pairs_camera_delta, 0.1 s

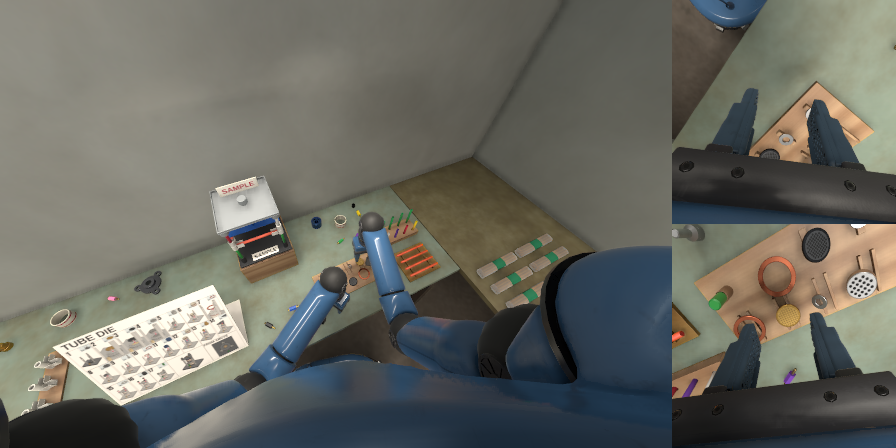R 110 128 885, 0 58 82, -99 14 -10, 50. L -7 287 801, 0 59 81, -82 -47 34, 50. Base. Camera 902, 0 -59 -81

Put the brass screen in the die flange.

R: position x=-2 y=+10 z=+33 rotation rx=+0.1 ry=+0.0 rz=+0.0 | L: position x=+0 y=-1 z=+0 | base forward=+0 left=+0 turn_left=+0.0
